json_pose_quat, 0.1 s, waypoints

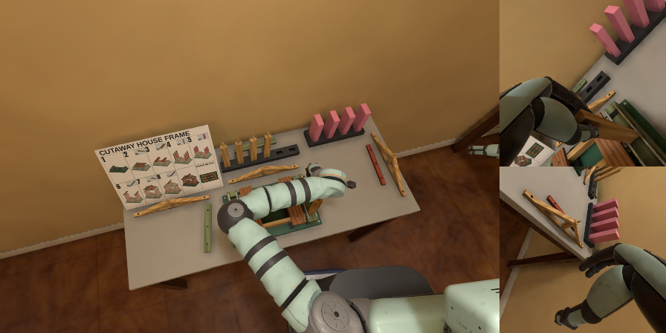R 539 -515 195, 36 -14 -92, 35 94 -1, 61, tips 13 3 104, 18 76 105, 3 76 105. L 466 144 241, -7 -1 -100, -98 -18 7, 9, tips 11 -27 105, 17 -49 104, 3 -49 104. Base. Camera 104 376 1175, 42 -2 -91, -7 -100 -2
{"right": {"position": [0.539, -0.515, 0.195], "rotation": [0.192, 0.171, 0.966, -0.038], "gripper": 0.061, "thumb": [0.013, 0.003, 0.104], "index": [0.018, 0.076, 0.105], "middle": [0.003, 0.076, 0.105]}, "left": {"position": [0.466, 0.144, 0.241], "rotation": [0.027, 0.769, -0.639, -0.025], "gripper": 0.009, "thumb": [0.011, -0.027, 0.105], "index": [0.017, -0.049, 0.104], "middle": [0.003, -0.049, 0.104]}, "base": [0.000, 0.000, 0.000]}

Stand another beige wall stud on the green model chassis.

{"right": {"position": [0.540, -0.515, 0.195], "rotation": [0.193, 0.168, 0.966, -0.038], "middle": [0.004, 0.076, 0.105]}, "left": {"position": [0.466, 0.144, 0.234], "rotation": [0.027, 0.769, -0.639, -0.024], "gripper": 0.000, "thumb": [0.012, -0.039, 0.102], "index": [0.017, -0.043, 0.102], "middle": [0.004, -0.044, 0.101]}, "base": [0.000, -0.001, 0.001]}
